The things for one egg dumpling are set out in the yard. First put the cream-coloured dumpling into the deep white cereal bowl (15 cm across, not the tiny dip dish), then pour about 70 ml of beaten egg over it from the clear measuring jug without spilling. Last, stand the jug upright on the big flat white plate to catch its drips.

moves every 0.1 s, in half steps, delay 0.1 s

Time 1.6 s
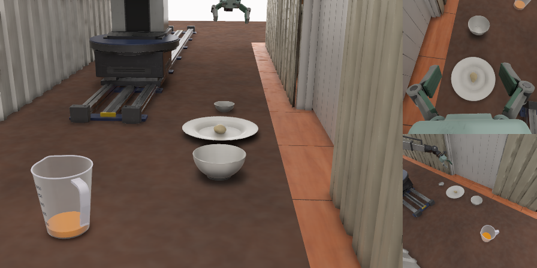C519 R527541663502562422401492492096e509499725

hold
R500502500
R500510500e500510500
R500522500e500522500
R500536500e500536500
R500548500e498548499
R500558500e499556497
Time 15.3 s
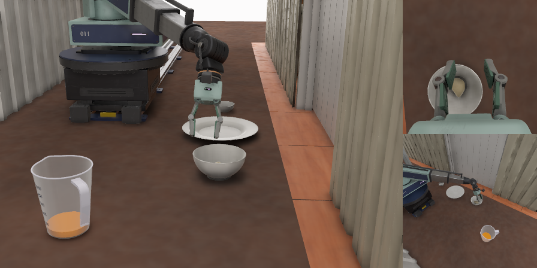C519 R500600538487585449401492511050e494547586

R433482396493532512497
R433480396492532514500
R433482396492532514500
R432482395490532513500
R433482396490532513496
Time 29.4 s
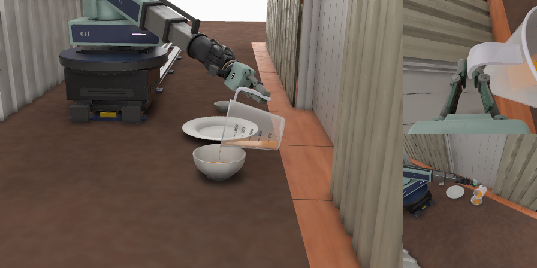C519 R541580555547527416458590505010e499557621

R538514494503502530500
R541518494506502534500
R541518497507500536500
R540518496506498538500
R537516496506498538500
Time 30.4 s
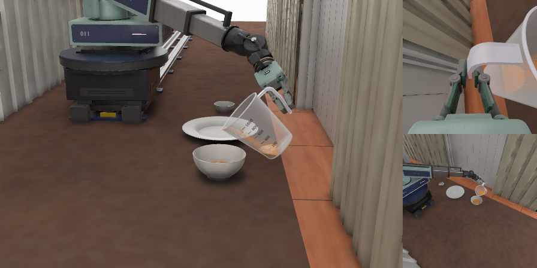C519 R558586553523554419416553511010e527550616

R514508496505498542500
R506506497505496542500
R495504497505496542500
R489502496504496544500
R482502499504496544500
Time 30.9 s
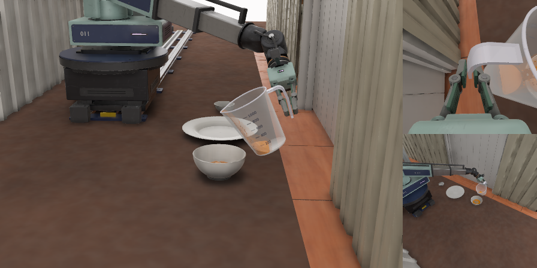C519 R559588552506562421403522509010e537548613

R477502500504494544500
R468504507503488541500
R461504512502484540500
R450506522500476535500
R442508531499470530500
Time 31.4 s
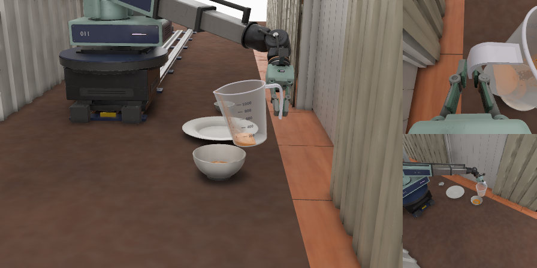C519 R552589554494563422401490499010e536548614

R432510537498466522500
R428514536498464520500
R428518527497470512500
R437518516498478508500
R458512508500488504500
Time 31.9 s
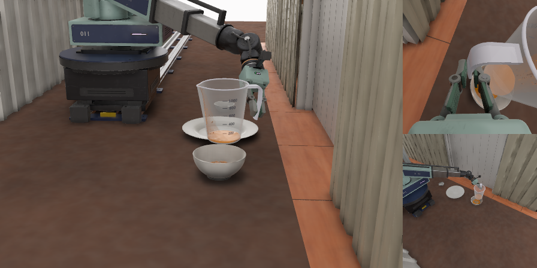C519 R536592561505561421406477476010e516551622

R477506503501494503500
R495502501
hold
hold
hold
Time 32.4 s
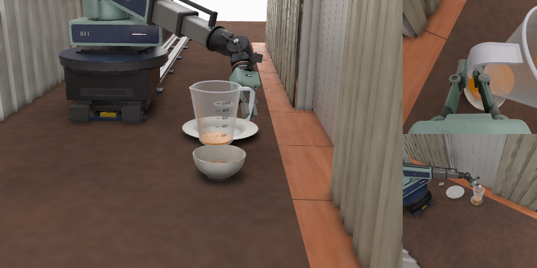C519 R534593561507561421407476473010e513552623

B498500500
B493500500
B484500501
R500498500 B473500501
B463500501
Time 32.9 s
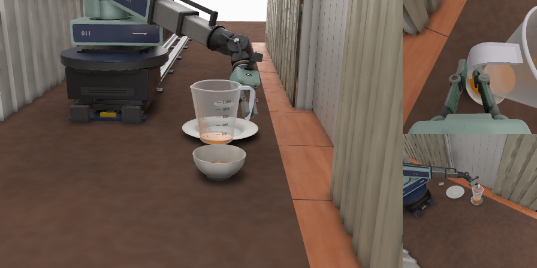C519 R535593568507562421407476473010e513552629

B455499501
B448499502
B442500502
B437500502
B434500502
